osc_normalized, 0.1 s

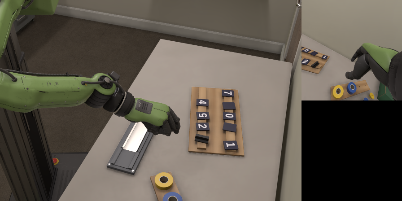R 459 -382 219, 35 9 -93, 91 -26 32, 27, tips 15 17 124, 15 75 125, 6 43 73, -10 40 65. Base. Camera 410 -1099 946, 1 76 -65, 100 -2 -1

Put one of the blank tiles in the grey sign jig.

[0.042, 0.028, -0.017, 0.003, -0.063, -0.069, 0.29, 0.000, 0.000, 0.000, 0.000, 0.000, 0.000, 0.000, 0.000, 0.000, 0.000, 0.000, 0.000, 0.000, 0.000, 0.000]
